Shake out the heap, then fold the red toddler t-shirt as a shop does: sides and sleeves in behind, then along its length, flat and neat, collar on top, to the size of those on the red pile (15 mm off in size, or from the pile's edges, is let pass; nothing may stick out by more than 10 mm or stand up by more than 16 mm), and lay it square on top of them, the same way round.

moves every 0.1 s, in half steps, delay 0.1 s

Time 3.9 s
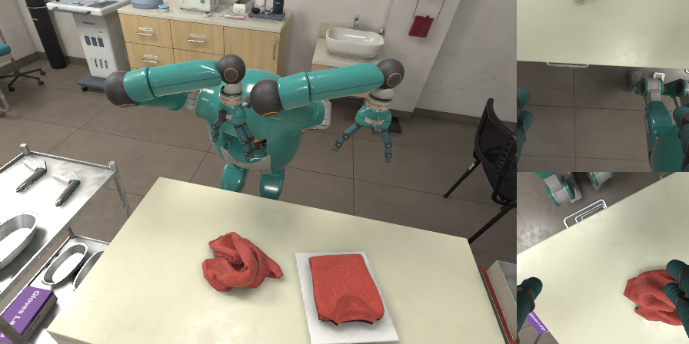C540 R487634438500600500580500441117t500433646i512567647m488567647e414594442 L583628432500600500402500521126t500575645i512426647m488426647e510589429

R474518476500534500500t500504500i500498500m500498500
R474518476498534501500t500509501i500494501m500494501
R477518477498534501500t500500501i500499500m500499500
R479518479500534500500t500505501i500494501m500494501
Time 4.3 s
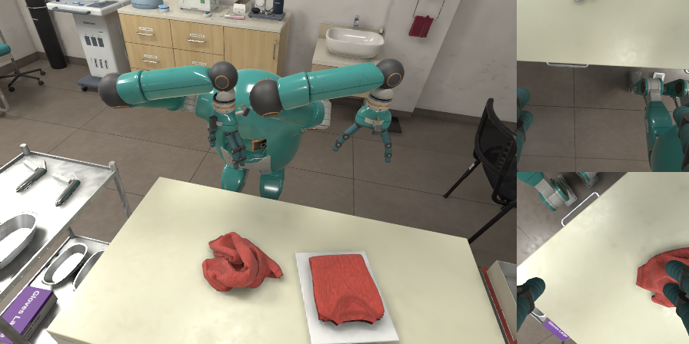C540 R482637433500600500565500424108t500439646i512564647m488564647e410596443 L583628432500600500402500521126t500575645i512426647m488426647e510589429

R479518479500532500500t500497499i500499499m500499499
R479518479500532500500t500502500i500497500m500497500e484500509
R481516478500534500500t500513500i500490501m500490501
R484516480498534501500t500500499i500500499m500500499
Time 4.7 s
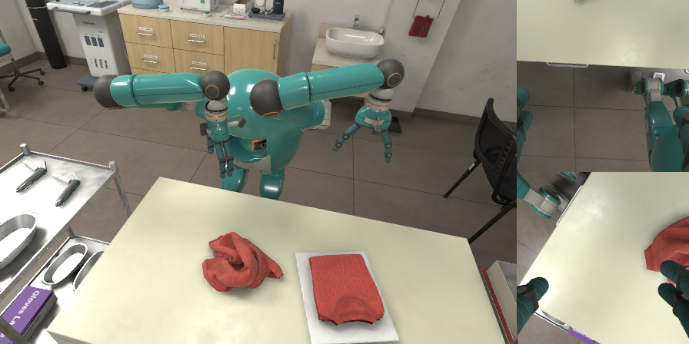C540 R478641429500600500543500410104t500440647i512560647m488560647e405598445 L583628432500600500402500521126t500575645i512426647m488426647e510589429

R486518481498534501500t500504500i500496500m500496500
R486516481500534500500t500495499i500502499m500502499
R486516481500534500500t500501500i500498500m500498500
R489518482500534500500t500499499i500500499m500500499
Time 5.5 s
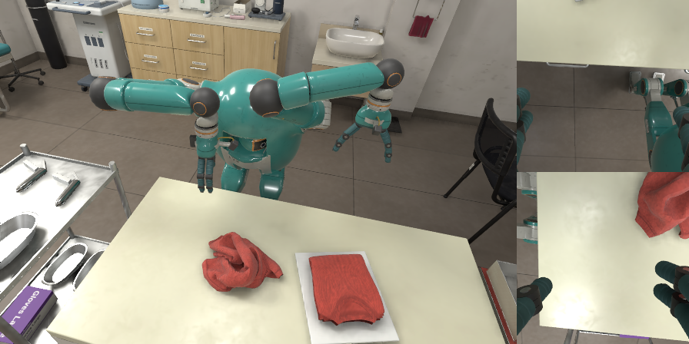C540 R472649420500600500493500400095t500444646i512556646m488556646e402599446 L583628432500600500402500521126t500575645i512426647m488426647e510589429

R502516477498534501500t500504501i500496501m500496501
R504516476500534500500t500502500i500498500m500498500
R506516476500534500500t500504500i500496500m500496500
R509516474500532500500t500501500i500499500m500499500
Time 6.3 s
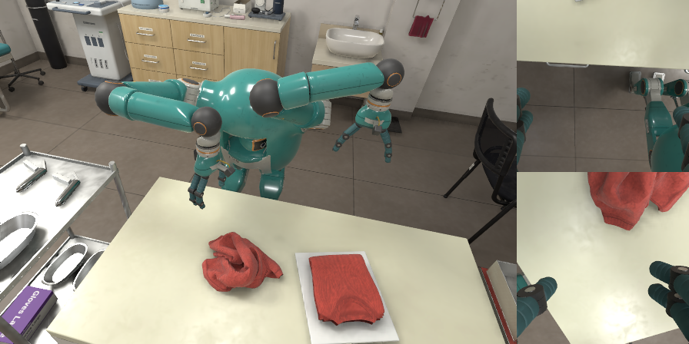C540 R475656409500600500444500417085t500448646i512550647m488550647e407601442 L583628432500600500402500521126t500575645i512426647m488426647e510589429

R517514472500534500500t500502500i500497500m500497500e524500489
R519514472500534500500t500499500i500499500m500499500e526496490
R521514473498532501500t500503500i500497500m500497500
R520514476500530500500t500501500i500501500m500501500
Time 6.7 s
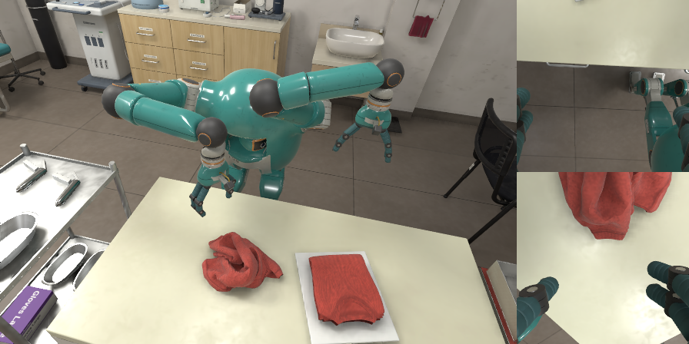C540 R478659403499600500424500435082t500450646i512548647m488548647e413601439 L583628432500600500402500521126t500575645i512426647m488426647e510589429

R512508484499520498500i500501500m500501500
hold
R500500500
hold
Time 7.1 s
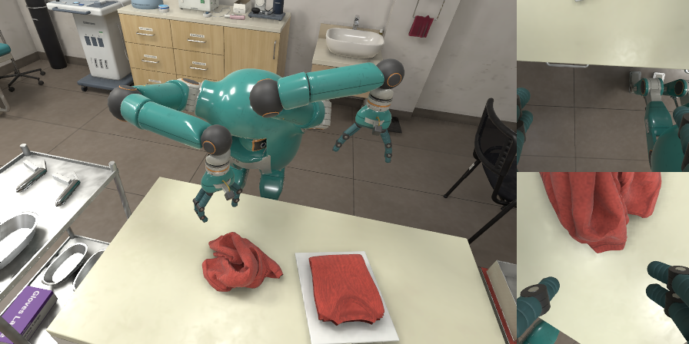C540 R481661399500600500415500447081t500451646i512549647m488549647e416602437 L583628432500600500402500521126t500575645i512426647m488426647e510589429

R499506498t500499500i500501500m500501500
R499534490
R499566482t500498500i500501500m500501500
R498580484i500501500m500501500
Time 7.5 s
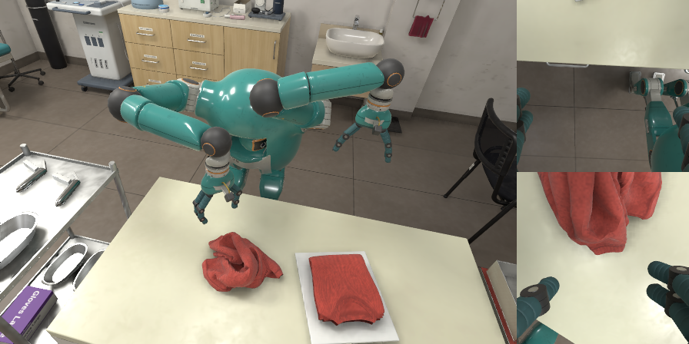C540 R481664398500600500415500447082t500450646i512549647m488549647e417604437 L583628432500600500402500521126t500575645i512426647m488426647e510589429

R499582490
R499582496
R500576500
R500546500
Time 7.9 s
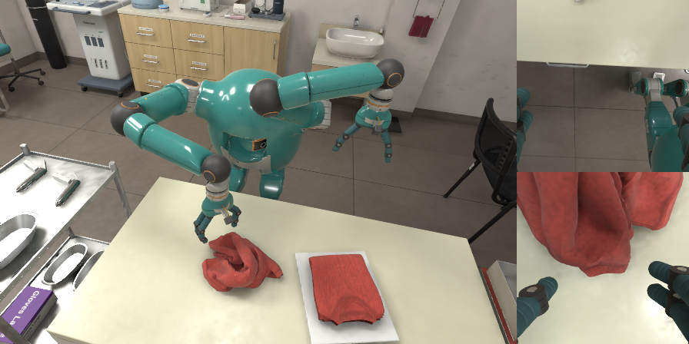C540 R481682396500600500415500447084t500449646i512550647m488550647e417614434 L583628432500600500402500521126t500575645i512426647m488426647e510589429

R500516500
hold
hold
hold
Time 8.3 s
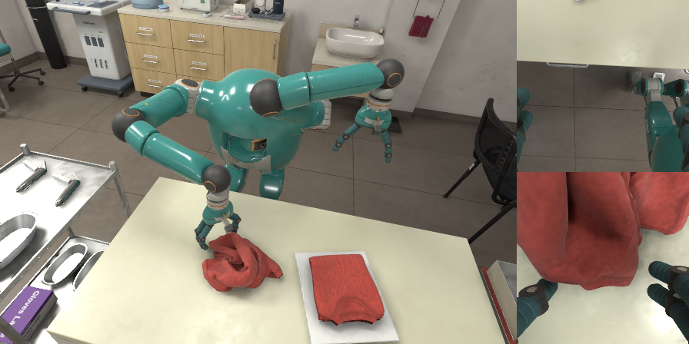C540 R481688396500600500415500447084t500449646i512550647m488550647e417617433 L583628432500600500402500521126t500575645i512426647m488426647e510589429

R500502500
R500508500
R500510500e503500497
R500510500e504498499
R500508500
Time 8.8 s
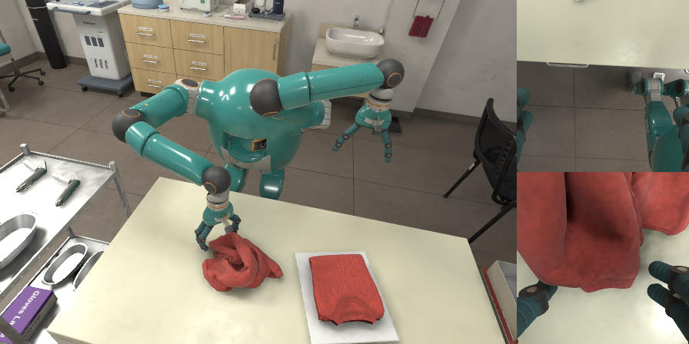C540 R481689396500600500415500447084t500449646i512550647m488550647e417617433 L583628432500600500402500521126t500575645i512426647m488426647e510589429

R500510500
R500510500
R500510500
R500510500
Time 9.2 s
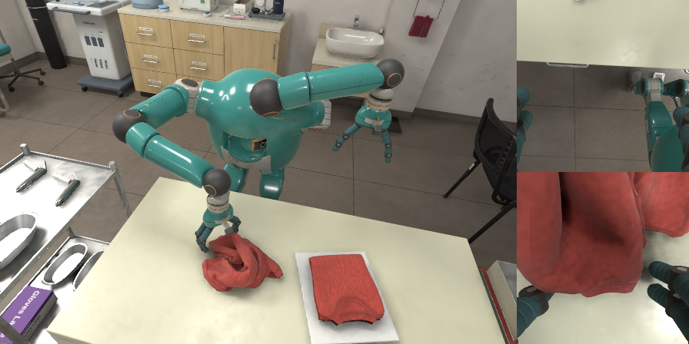C540 R481691396500600500415500447084t500449646i512550647m488550647e417618433 L583628432500600500402500521126t500575645i512426647m488426647e510589429

R500510500
R500500500
Rt500500499
hold
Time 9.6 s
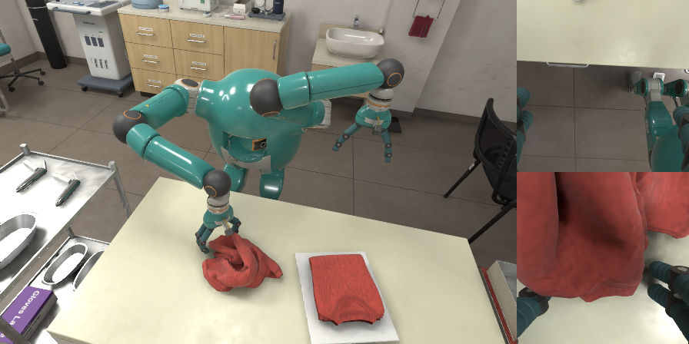C540 R481692396500600500415500447084t500449646i512550647m488550647e417618433 L583628433500600500402500521126t500575645i512426647m488426647e510589429

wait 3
Rt500502500i500498500m500498500
Rt500510500i500490500m500490500
Rt500512500i500488500m500488500
Ri500488500m500489500
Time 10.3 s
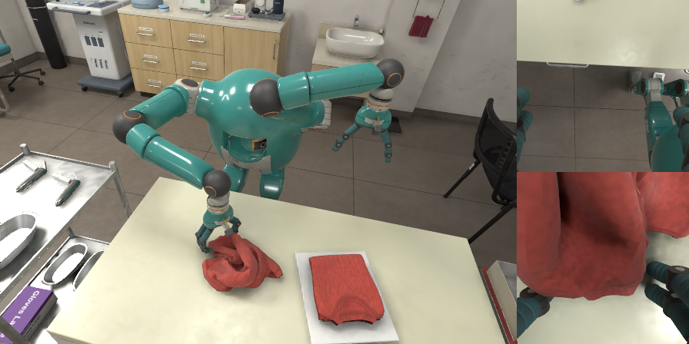C540 R481692396500600500415500447074t500454645i512545647m488545647e417618433 L583628432500600500402500521126t500575645i512426647m488426647e510589429

Rt500506500i500495500m500495500
Ri500496500m500496500
R500502500t500507499i500494499m500494499
R500504500t500517497i500485498m500485498
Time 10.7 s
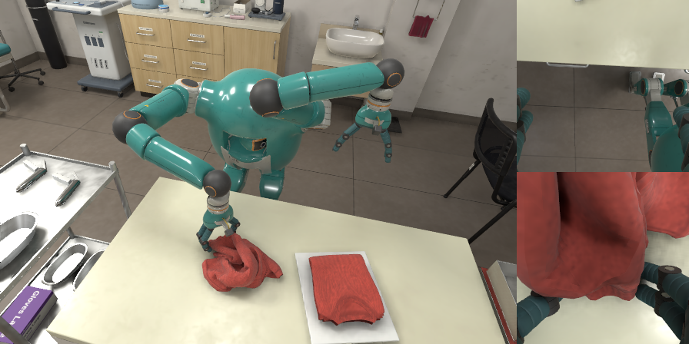C540 R481692396500600500415500447058t500462645i512538646m488537647e417618433 L583628432500600500402500521126t500575645i512426647m488426647e510589429

Rt500523495i500481497m500481497
R500504500t500515497i500487498m500487498
Rt500506500i500492500m500493500
R500502500t500499502
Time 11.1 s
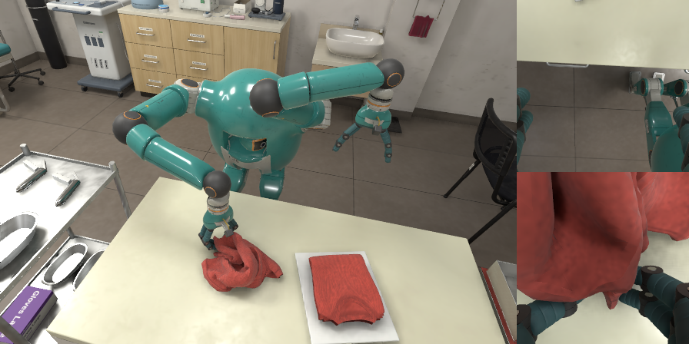C540 R481693396500600500415500447021t500483641i512521644m488520644e417619433 L583628432500600500402500521126t500575645i512426647m488426647e510589429

R500504500t500497502i500499501
Rt500497502i500500501m500500501
hold
R501504502t500501500i500497500m500497500
Rt500506499i500494499m500494499
Rt500514495i500487496m500487496
R500502500t500522490i500481493m500481493
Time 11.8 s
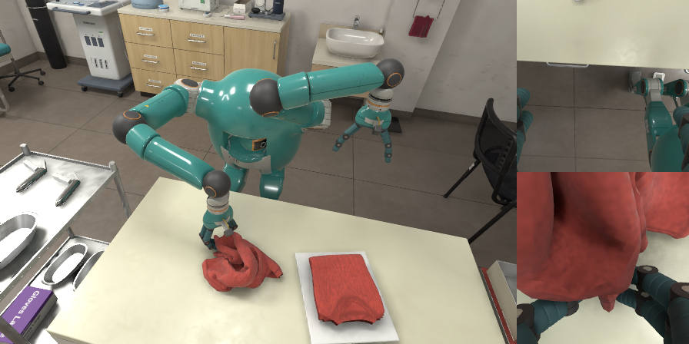C540 R481693396500600500415500447017t500483643i512517645m488517645e417619433 L583628432500600500402500521126t500575645i512426647m488426647e510589429

Rt500519491i500483494m500483494
R500502500t500516493i500486495m500486495
Rt500515493m500486495
Rt500516492i500487495m500485494
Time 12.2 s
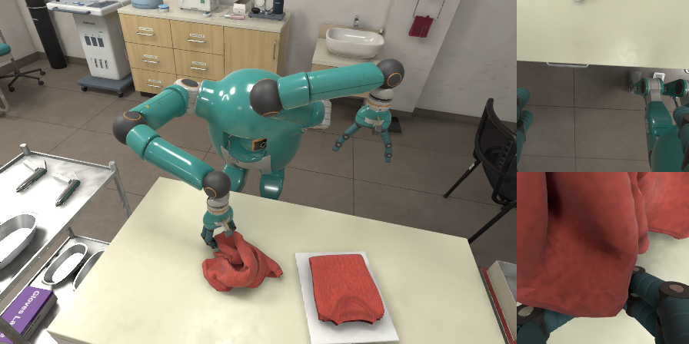C540 R481693396500600500415500447000t500494640i512507643m488508643e417619433 L583628432500600500402500521126t500575645i512426647m488426647e510589429

Rt500516491i500486494m500484493
Rt500517491i500485494
Rm500483492
Ri500485493
Rt500518490 L502498499
L507490496499500496500
L516478491497500490500
Rm500482492 L523464485494500485500e507502494
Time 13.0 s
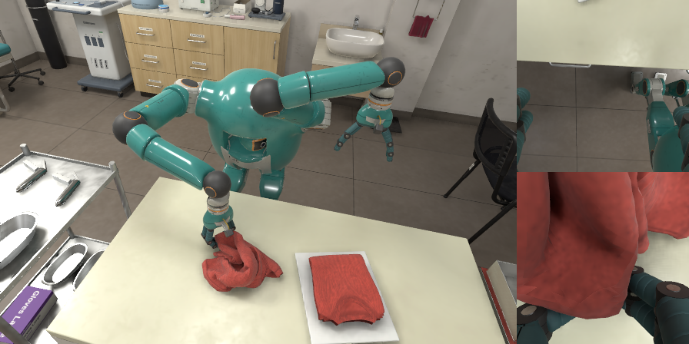C540 R481693396500600500415500447000t500494641i512506644m488508644e417619433 L584627432502600499402502521126t500575645i512426647m488426647e511589429

L532450481492500479500e509504489
L538434479492500473500e511504488
Ri500484492 L542418478493500469500e511504488
L542402480492500463500e515502487
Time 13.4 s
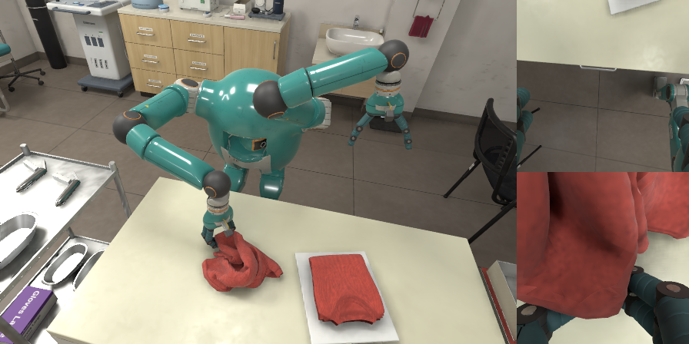C540 R481693396500600500415500447000t500494641i512506644m488508644e417619433 L592614428520598494404521521126t500575645i512426647m488426647e512589427

L538386481492500457500e519502486
Rt500519489 L530372481495500452500e518506484
L520362482498500449500e522508481
L505354482501498446500e520506484
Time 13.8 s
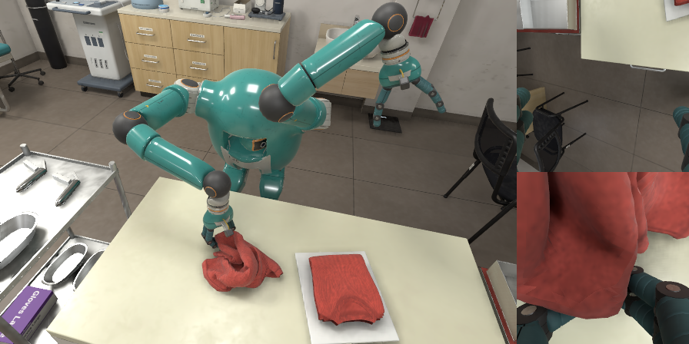C540 R481693396500600500415500447000t500494641i512506644m488508645e417619433 L600587424551586490417552519126t500575645i512426647m488426647e516590424

L489350482506496442500e520506484
L470350482510496439500e520510482
L454356476514494438500e522512481
L437366468518492439500e524514481
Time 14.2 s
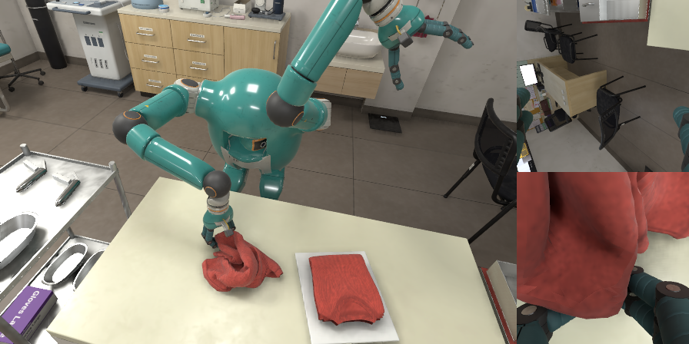C540 R481693396500600500415500447000t500494641i512506644m488508645e417619433 L597554420583556496446581521126t500575645i512426647m488426647e521591421

L422382460522490440500e522514481
L413400450527488440500e523516479
L410420440530486444500e522518481
L412442431533482449500e522518483
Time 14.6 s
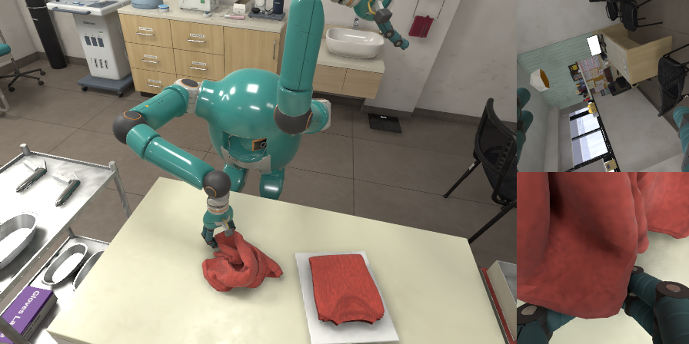C540 R481693396500600500415500447000t500494641i512506644m488508645e417619433 L580529411598514511483592535126t500575645i512426647m488426647e526594417

L416462424534480453500e522518483
L428478421534480457500e520516484
L438494422533480462500e520518484
L450506425530478467500e518518489
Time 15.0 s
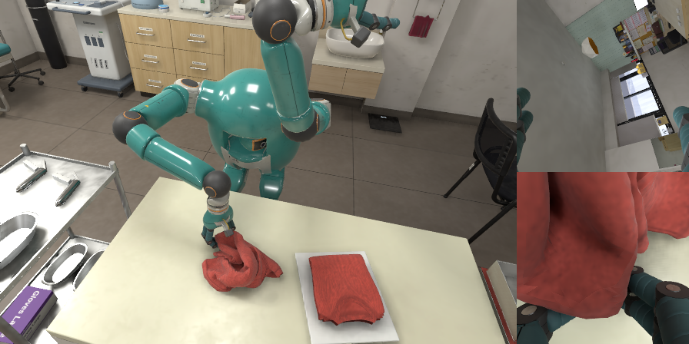C540 R481693396500600500415500447000t500494641i512506644m488508645e417619433 L562521395594476525506582557126t500575645i512426647m488426647e531597413

L463514429529478471500e520516488
L476518436526480474500e519516486
L485520446521480479500e514514492
L489520455518484484500e510510491
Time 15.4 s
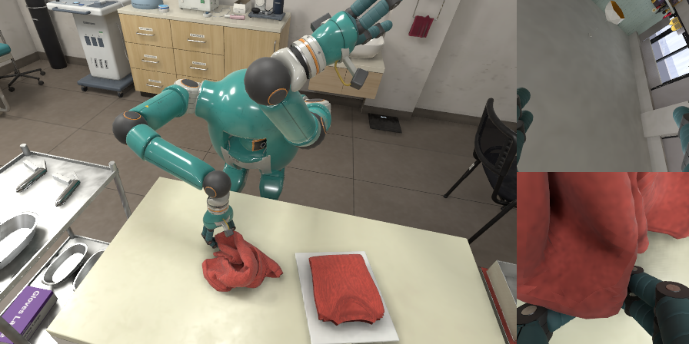C540 R481693396500600500415500447000t500494641i512506644m488508645e417619433 L555523380581452532510566574126t500575645i512426647m488426647e535600411

L494516464515488487500
L499514473510490491500
L500508485505494495500
L498502494
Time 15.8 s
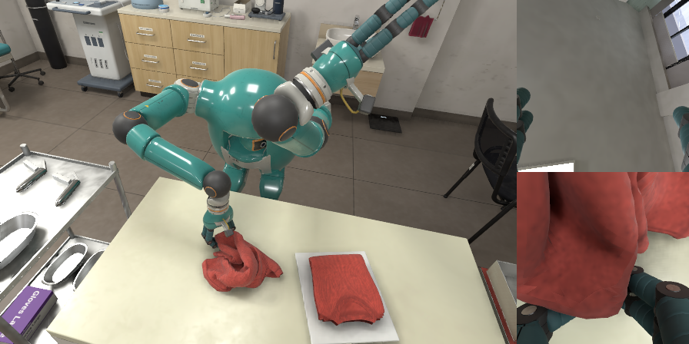C540 R481693396500600500415500447000t500494641i512506644m488508645e417619433 L554527373574442535508558581126t500575645i512426647m488426647e536602409

L499500498502500499500
hold
hold
hold
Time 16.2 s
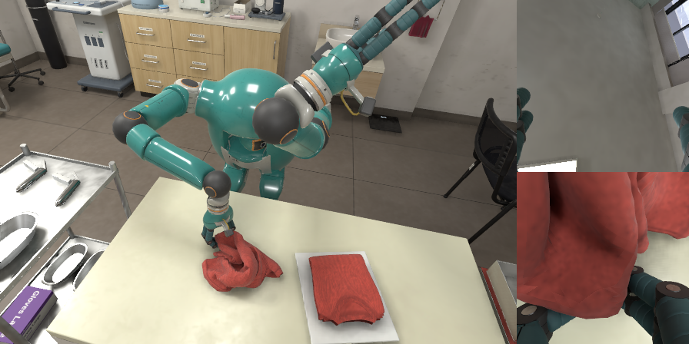C540 R481693396500600500415500447000t500494641i512506644m488508645e417619433 L554527373573441534508557581126t500575645i512426647m488426647e537603409

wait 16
L501496498
L505490496501500496500
L509480495502502493500
L514472492504504491500
